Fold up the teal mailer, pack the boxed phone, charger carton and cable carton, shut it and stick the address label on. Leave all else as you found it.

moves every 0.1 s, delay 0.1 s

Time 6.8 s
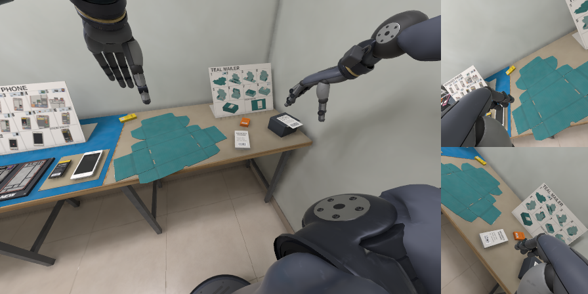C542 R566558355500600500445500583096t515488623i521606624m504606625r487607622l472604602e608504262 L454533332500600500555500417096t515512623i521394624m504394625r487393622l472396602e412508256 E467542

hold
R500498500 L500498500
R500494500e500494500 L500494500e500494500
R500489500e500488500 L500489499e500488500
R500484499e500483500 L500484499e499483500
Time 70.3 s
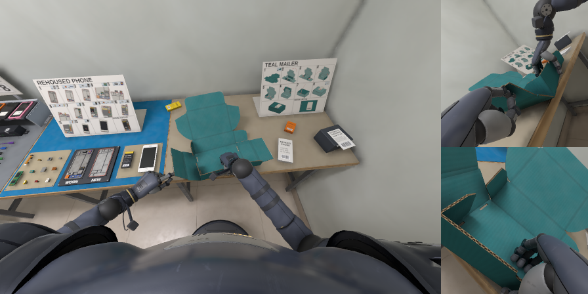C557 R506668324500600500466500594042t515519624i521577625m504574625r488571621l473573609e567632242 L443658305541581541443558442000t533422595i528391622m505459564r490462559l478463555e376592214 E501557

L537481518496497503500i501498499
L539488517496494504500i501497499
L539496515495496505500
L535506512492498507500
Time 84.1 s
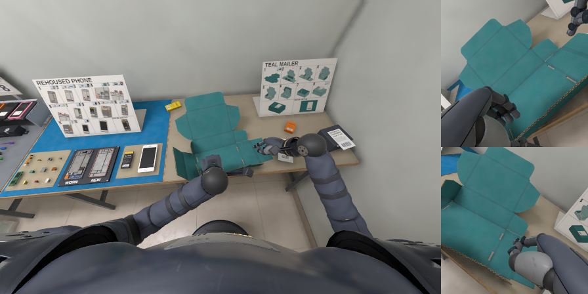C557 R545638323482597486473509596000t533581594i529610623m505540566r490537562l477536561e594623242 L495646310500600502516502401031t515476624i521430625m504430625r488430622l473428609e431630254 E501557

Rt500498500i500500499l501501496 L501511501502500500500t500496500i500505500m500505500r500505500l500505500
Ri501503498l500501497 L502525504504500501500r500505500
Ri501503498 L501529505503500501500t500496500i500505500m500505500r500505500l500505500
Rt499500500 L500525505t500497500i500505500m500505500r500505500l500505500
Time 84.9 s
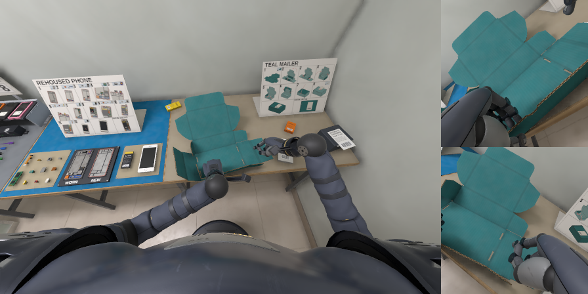C557 R545638323482597486473509596000t532578594i528606624m505540564r490537559l478538555e595623242 L496658312499600506516506401015t515470624i521440626m504440625r488440622l472438609e429630251 E501557

Lt500496500i500506500m500505500r500505500l500505500
L500499500t500496500i500506500m500505500r500506500l500505500
Lt500496500i500505500m500505500l500505500
Lt499496500
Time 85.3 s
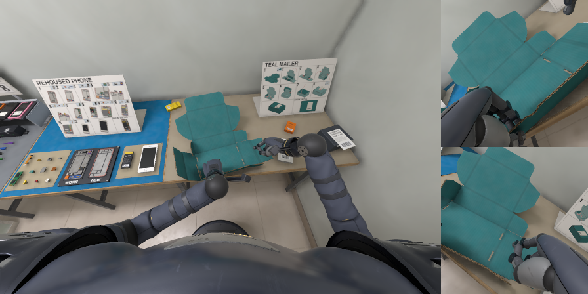C557 R545638323482597486473509596000t532578594i528606624m505540564r490537559l478538555e594623242 L496658312499600506516506401005t516466624i521446626m504445625r488445622l472443609e429630251 E501557

Lt500492498i500506498m500501499r500505500l500506500
Lt502479491i499513494m500504497
L495500502500504500500t504468484i498519490m501507495
L488500505500510500500t504468484i498520490e475493506
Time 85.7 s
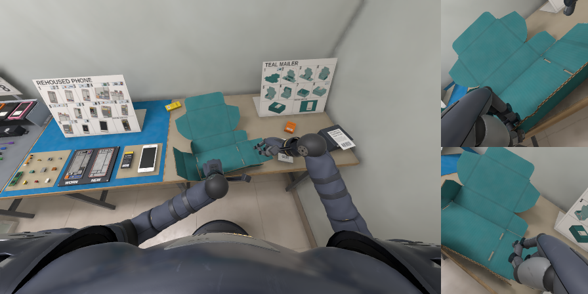C557 R545638323482597486473509596000t532578594i528606624m505540564r490537559l478538555e594623242 L496658312499600506516506401000t516463624i521448626m504449624r488452622l472450609e429630251 E501557

L483500507500513500500i498522489m500508496r501506497e467490508
L483500508500514500500i497522490
L483501508500515500500
L483501509500515500500r501504498
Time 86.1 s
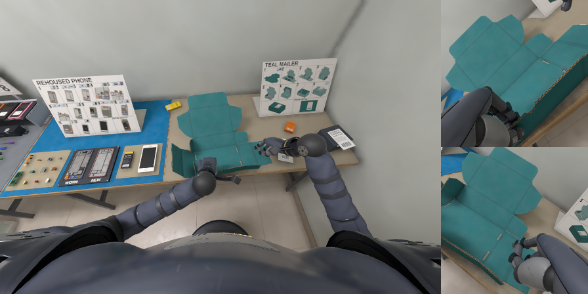C557 R545638323482597486473509596000t532578594i528606624m505540564r490537559l478538555e595623242 L490658315500600506498506400000t516461623i521448626m503450624r488454622l472451609e417627253 E501557

L483501510500514500500
L483501510500514500500i498524488m502506497r500502499
R499500500 L483501511499514500500
L484501511499514500500
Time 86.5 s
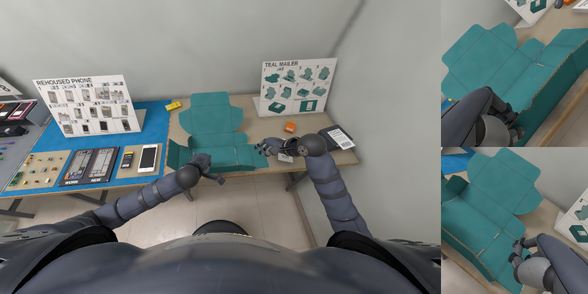C557 R545638323482597486473509596000t532578594i528606624m505540564r490537559l478538555e594623242 L483658319501600507476507403000t517460623i521447626m503451623r488456621l472451609e404620256 E501557

L488501508500510500500t501470485r500500499
L495501504t500471485m500505498r501501499
L499501501500501500500
hold
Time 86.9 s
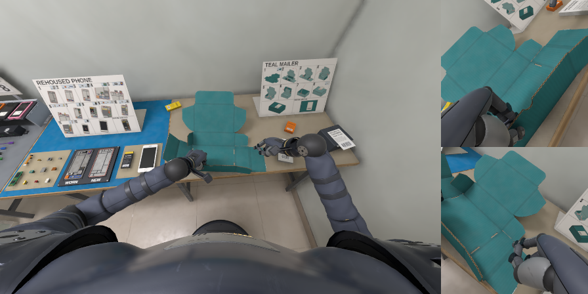C557 R545638323482597486473509596000t532578594i528606624m505540564r490537559l478538555e595623242 L478658322502600506463506407000t517460623i521447626m504451624r488456620l472451609e396614259 E501557

hold
L500503500
L500506501
L500508501
L500510500
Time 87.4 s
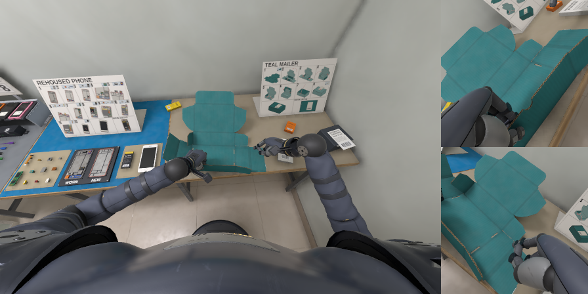C557 R545638323482597486473509596000t532578594i528606624m505540564r490537559l478538555e595623243 L478658323502600506463507408000t517460623i521447626m504452624r489456620l472451609e396614259 E501557

L500510500
L500511500t502470485i498522490m501506497
L500511502496500501500
L501511504493500502500
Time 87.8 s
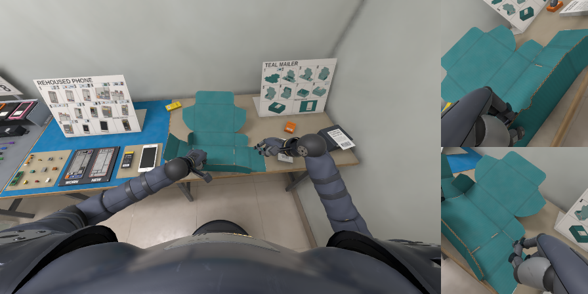C557 R545638323482597486473508596000t532578594i528606624m505540564r490537559l478538555e595623243 L478658324503600507463508408000t517460623i521447626m504452624r489456620l472451609e397615259 E501557

L502511506491500502500
L502511508490500502500
L501511506492500502500
L501511503
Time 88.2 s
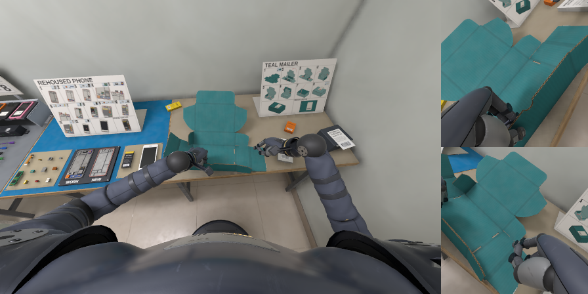C557 R545638323482598487473508596000t532578594i528606624m505540564r490537559l478538555e595623243 L479658325501600498462499407000t518461623i522448626m504453623r489457620l472451609e399614265 E501557

hold
hold
hold
L500503499502500500500
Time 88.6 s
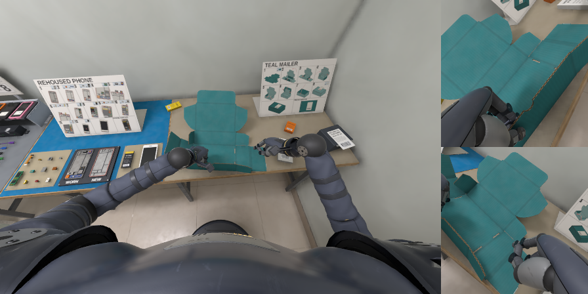C557 R545638323482598487473508596000t532578594i528606624m505540564r490537559l478538555e595623243 L479658326500600494463495407000t518462624i522448626m504453623r489457620l472451609e400614266 E501557

L500504496504500501500
L500502495505500501500
L499499492504501500500
L495499489503504500500
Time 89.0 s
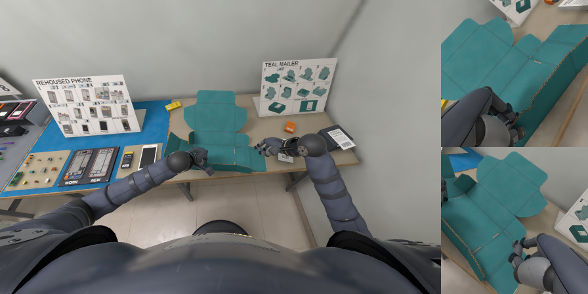C557 R545638323482597486473509596000t532578594i528606624m505540564r490537559l478538555e595623242 L479658324500600498463498407000t518461624i522447626m504452624r489457620l472451609e399615263 E501557

L490500486501506500500
L487500485500507500500
L488500486500507500500m500507495
L493500491
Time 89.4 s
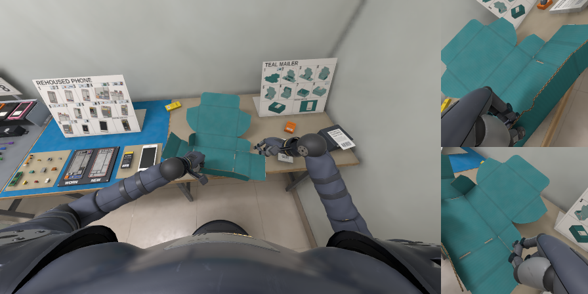C557 R545638323482597486473509596000t532578594i528606624m505540564r490537559l478538555e595623242 L475658319500600502456502410000t518461624i522447626m504452624r489456620l472451609e392611258 E501557

hold
hold
hold
L500500500500501500500
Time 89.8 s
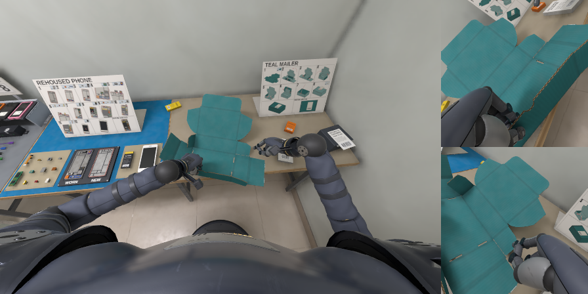C557 R545638323482597486473509596000t532578594i528606624m505540564r490537559l478538555e594623242 L473658316500600502453502412000t518461624i522447626m503452623r489456620l472451609e389609257 E501557

hold
L500502500
L500505501
L500507501
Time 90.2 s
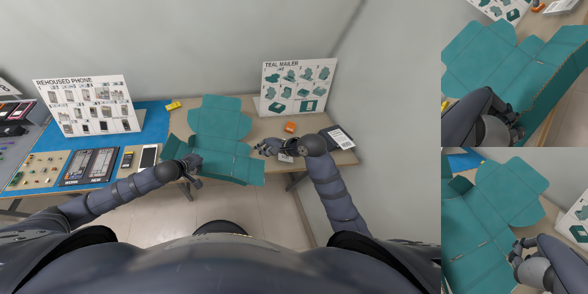C557 R545638323482597486473509596000t532578594i528606624m505540564r490537559l478538555e595623242 L473658316500600502452502412000t518461624i522447626m503452623r489456620l472451609e389609257 E501557

L500508500
L500510500
L500511500
L500511501497500501500t502469484m502505498
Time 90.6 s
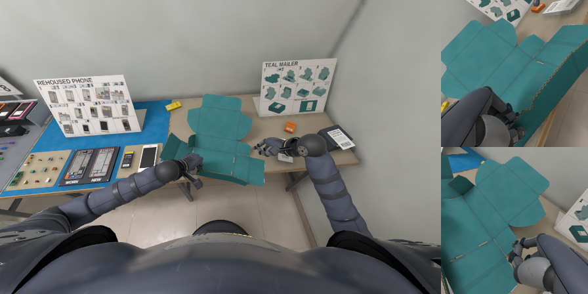C557 R545638323482597486473508596000t532578594i528606624m505540564r490537559l478538555e595623243 L473658317500600503452503412000t518461623i522448626m503452623r489456620l472451609e390610257 E501557

L500511503494500501500
L500512504492500501500
L500512505492499501500
L500512505494499501500
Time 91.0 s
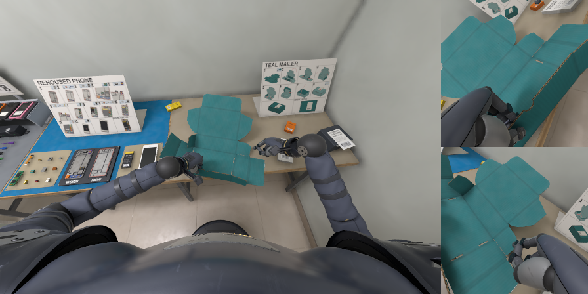C557 R545638323482598486473508596000t532578594i528606624m505540564r490537559l478538555e595623243 L474658318500600498452499412000t518461624i522448626m504452623r489456620l472451609e391609260 E501557

L500511505496500501500
hold
hold
hold
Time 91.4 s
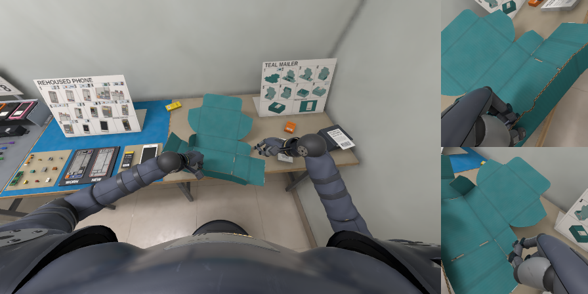C557 R545638323482598487473508596000t532578594i528606624m505540564r490537559l478538555e595623243 L474658319500600492452493412000t518462624i522449626m504453623r489457620l472451609e392609263 E501557

R502517519499500503500
R503534536498500505500
R504541542498500506500
R504541542498500506500 L499511501
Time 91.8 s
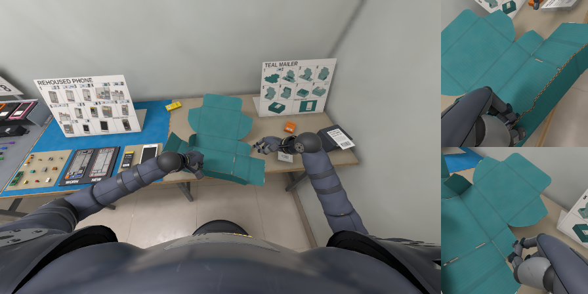C557 R545645330479597485473509596000t532578594i528606624m505540564r490537559l478538555e593624246 L474659320500600492452493412000t518462624i522449626m504453623r489457620l472451609e392609263 E501557

R503540540499501505500
R502538536499501505500
R500532518
R497524498500500502500
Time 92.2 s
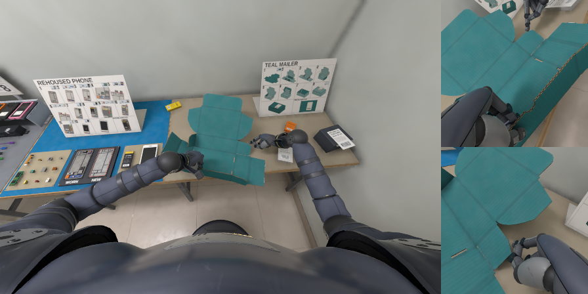C557 R546660345471594483472509596000t532578594i528606624m505540564r490537559l478538555e587624256 L474659319500600492452493412000t518462624i522449626m504453623r489457620l472451609e392609263 E501557

R496517484
R496509480
R498497480
R498487480i501504497
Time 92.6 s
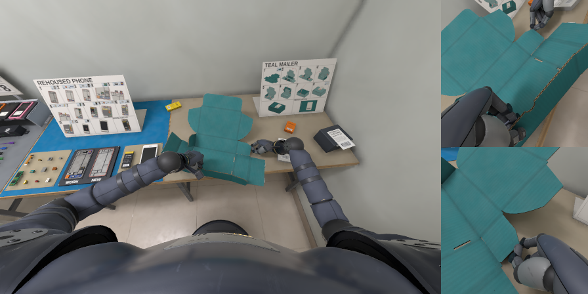C557 R545669341469593483472508596000t532578594i528606624m505540564r490537559l478538555e587626250 L474659319500600492452493412000t518462624i522449626m504453623r489457620l472451609e391609263 E501557

R495481482500498498500i502504497
R490481485500497497500i502505496
R485483488501496494500
R480485490502495492500i501504496e493503500
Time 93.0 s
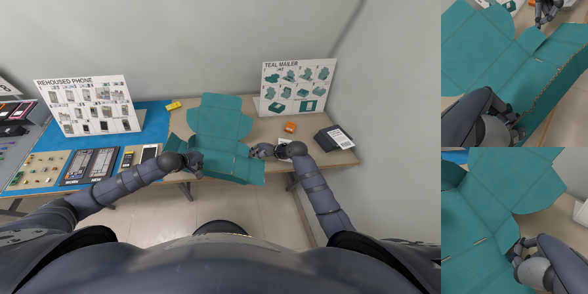C557 R543662333471594483471508595000t532578594i528607624m505540564r490537559l478538555e589626244 L474659319500600492452493412000t518462624i522449626m504453623r489457620l472451609e391609263 E501557

R476487494503494491500i501503496
R474491498504494491500i501501497
R476496502506492490500i501500498
R478500505507491490500i501502499
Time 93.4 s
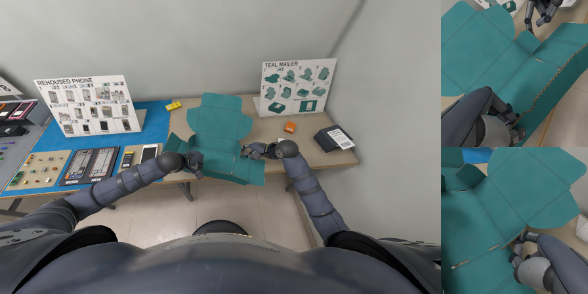C557 R533656329486598486464508593000t532578594i529610619m505540564r490537559l478538555e585627246 L474659319500600492452493412000t518462624i522449626m504453623r489457620l472451609e392609263 E501557

R480505508508489492500i501501500
R482509512509488494500
R484512517506487497500i501500501
R486515521502486499500
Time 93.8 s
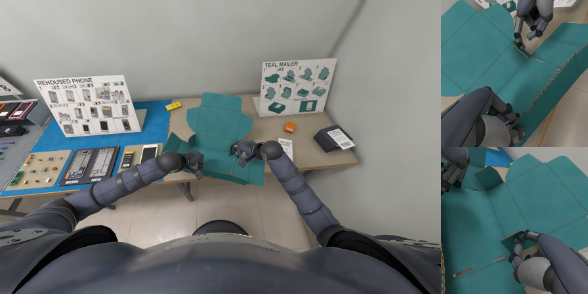C557 R526656331499600496452503588000t532578594i529611618m505540564r490537559l478538555e582627250 L474659319500600492452493412000t518462624i522449626m504453623r489457620l472451609e392609263 E501557

R489515521500490500500i500500501
R493512518499494500500i500499501
R497504512i500499501
R502494510i500499501
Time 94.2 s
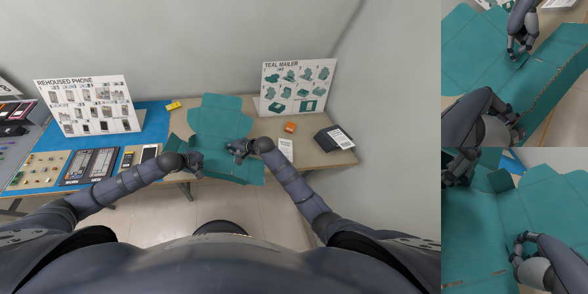C557 R520662339501600499438501579000t532578594i530610619m505540564r490537559l478538555e580626258 L474659319500600492452493412000t518462624i522449626m504453623r489457620l472451609e392609263 E501557

R506484513i499500501
R510475519i499499501
R513468522i499499501
R514467518i499500501
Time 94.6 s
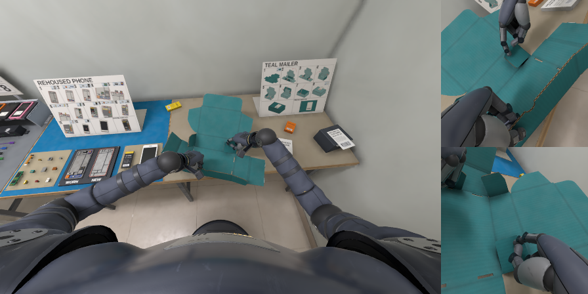C557 R522656345501600499437501578000t532578594i529609621m505540564r490537559l478538555e581624264 L474659319500600492452493412000t518462624i522449626m504453623r489457620l472451609e392609263 E501557

R512480491500500501500i500502500
R510494462501500502500i500501500
R509501448502500502500
R508502451502501502500
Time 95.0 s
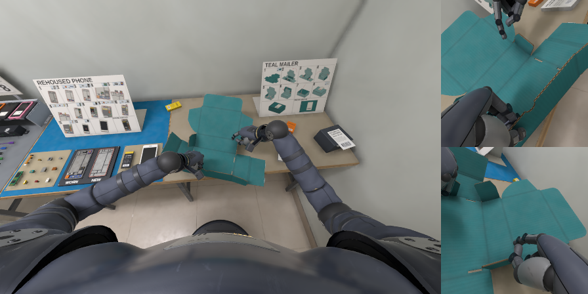C557 R527646340500600500437500578000t532578594i529610622m505540564r490537559l478538555e587622261 L474659319500600492452493413000t518462624i522449626m504454623r489457620l472451609e392609263 E501557

R504502471
L499512501
L499512501499500501500
hold
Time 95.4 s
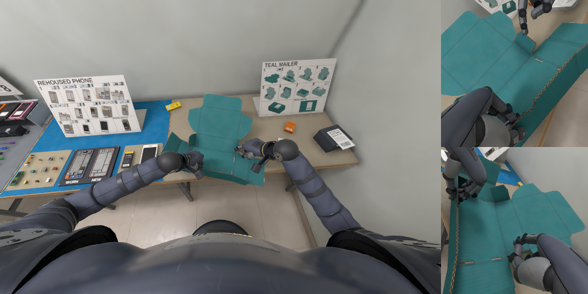C557 R529646327498600503438496578000t532578594i529610622m505540564r490537559l478538555e593623249 L474659320500600492452493412000t518462624i522449626m504453623r489457620l472451609e392609263 E501557

R500501502
hold
R502501490500500500500
R505501468501500501500e511499465
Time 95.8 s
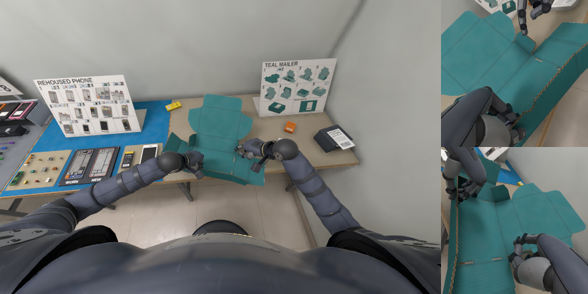C557 R529646326498600502438497578000t532578594i529610622m505540564r490537559l478538555e593623249 L474659319500600492452493412000t518462624i522449626m504453623r489457620l472451609e392609263 E501557

R508501452502500502500
R509501448503500502500
R508505450502500502500
R507512454502500502500
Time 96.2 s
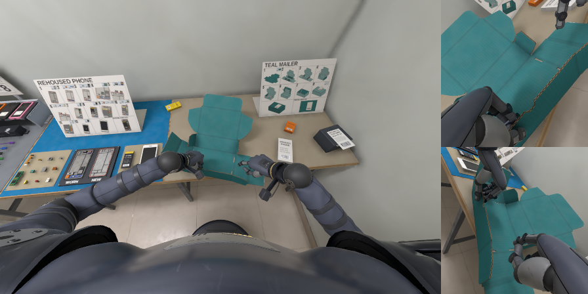C557 R532646305495600506438492578000t532578594i529610622m505540564r490537559l478538555e600620229 L474659320500600492452493412000t518462624i522449626m504453623r489457620l472451609e392609263 E501557

R507522461503501502500
R506531468503500503500
R504535480503500503500
R503535493502500502500
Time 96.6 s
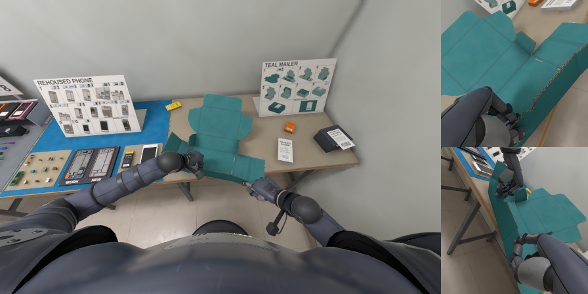C557 R535656289491599511439486578000t532578594i529610622m505540564r490537559l478538555e606610206 L474659320500600492452493412000t518462624i522449626m504453623r489457620l472451609e392609263 E501557

R502532503501500501500
R504527510501500501500
R507519516
R510509523
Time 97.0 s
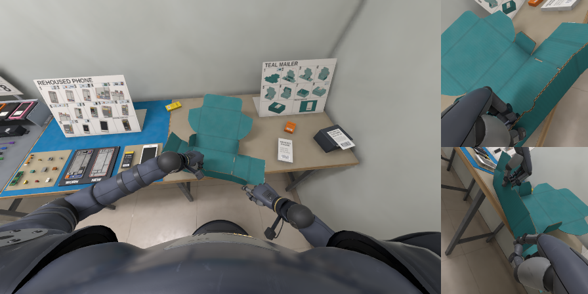C557 R536668289489599514439483578000t532578594i529610622m505540564r490537559l478538555e605609204 L474659319500600492452493412000t518462624i522449626m504453623r489457620l472451609e392609263 E501557

R510503530500498500500
R505501534500496500500
R499500536499493499500
R494499537498488498500i500501499
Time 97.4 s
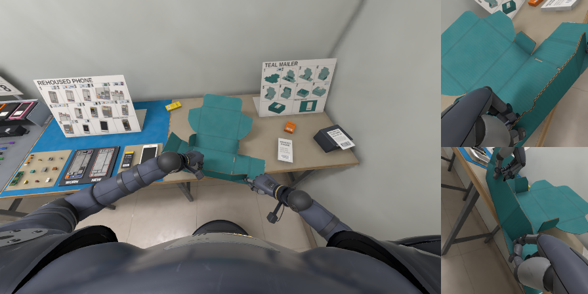C557 R539670302489598513436483575000t532578594i529609622m505540564r490537559l478538555e609610216 L474659320500600492452493412000t518462624i522449626m504453623r489457620l472451609e392609263 E501557

R490498535497485497500e505503555
R485497532496484496500i500502499e497504552
R480496526495484495500e489506549
R477495521495484493500
